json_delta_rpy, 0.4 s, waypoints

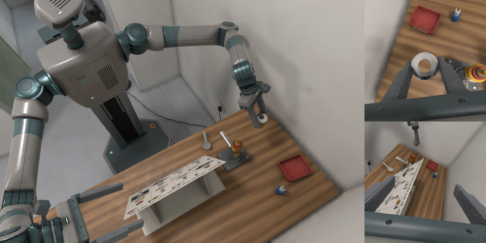R 693 -135 445, 12 87 -47, 96 2 28, 128. L 662 480 222, 48 14 -87, 28 -96 1, 53. Base. Camera 905 -41 1078, -45 25 -86, 59 81 -8

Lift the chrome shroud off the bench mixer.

{"right": {"position": {"x": 0.4, "y": -0.3, "z": -0.3}, "rotation": {"roll": 0.1, "pitch": 0.0, "yaw": 0.0}}, "left": {"position": {"x": -1.9, "y": 10.9, "z": -135.9}, "rotation": {"roll": 0.5, "pitch": 0.0, "yaw": 5.0}, "grip": 0.34}, "base": {"forward": 0.1, "left": -0.1, "turn_left": 0.0}}
